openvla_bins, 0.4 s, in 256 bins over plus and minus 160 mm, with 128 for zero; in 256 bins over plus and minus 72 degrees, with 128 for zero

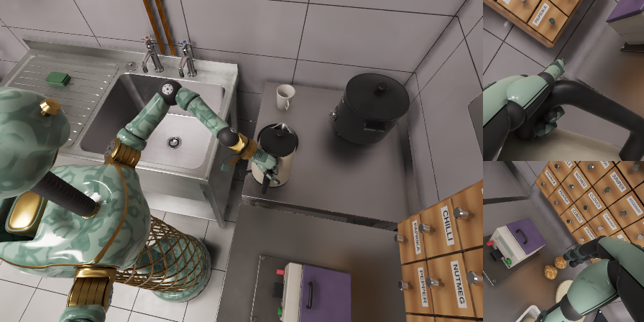R -103 314 386, 2 48 88, 100 -4 0, 81, tips 13 -10 103, 18 89 104, 3 90 105. L 98 38 834, 32 45 83, -89 -17 43, 0, tips 54 -82 64, 18 -34 65, 5 -29 61. Camera 959, -2 -48 -88

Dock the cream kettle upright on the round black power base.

128 127 128 128 128 128 255 128 128 128 128 128 128 128 128 128 145 67 168 128 125 124 0 128 128 128 128 128 128 127 129 127
